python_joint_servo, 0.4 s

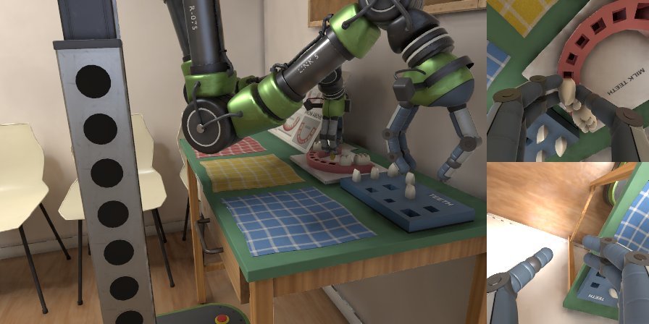R joints 43 -3 133 -14 -91 -163, 334 -496 972, 0 0 -100, -42 91 0, 35, tips 0 -26 145, 12 25 146, -12 26 146. L joints -41 9 99 -40 -98 -108, 462 -16 864, 0 0 -100, 76 65 0, 11, tips 0 15 145, 12 -14 146, -12 -13 147. Torso joints 642. Base. Camera -52 -913 1147, 26 92 -30, 96 -28 -4
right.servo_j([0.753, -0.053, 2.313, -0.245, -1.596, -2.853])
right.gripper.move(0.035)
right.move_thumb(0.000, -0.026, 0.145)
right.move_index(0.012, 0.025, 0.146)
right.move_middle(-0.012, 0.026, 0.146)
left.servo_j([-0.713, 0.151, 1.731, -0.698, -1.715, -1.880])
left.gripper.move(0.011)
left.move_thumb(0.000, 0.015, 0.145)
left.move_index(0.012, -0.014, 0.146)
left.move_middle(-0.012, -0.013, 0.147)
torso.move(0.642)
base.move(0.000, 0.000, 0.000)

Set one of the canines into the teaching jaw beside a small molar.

right.move_thumb(0.000, -0.027, 0.145)
right.move_index(0.012, 0.026, 0.146)
left.servo_j([-0.712, 0.143, 1.693, -0.693, -1.679, -1.851])
left.gripper.move(0.000)
left.move_thumb(0.000, 0.000, 0.139)
left.move_index(0.012, -0.001, 0.141)
left.move_middle(-0.012, 0.000, 0.142)
